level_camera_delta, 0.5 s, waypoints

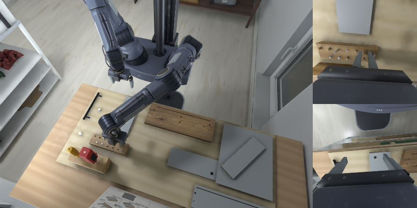R -213 868 653, 0 100 0, 95 0 -30, 110. L -208 913 310, 0 100 0, 95 0 -31, 18. Base. Camera 988, -1 86 51, 100 2 0

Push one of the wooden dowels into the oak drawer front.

R500500499 L500520498500500500500 B500500500
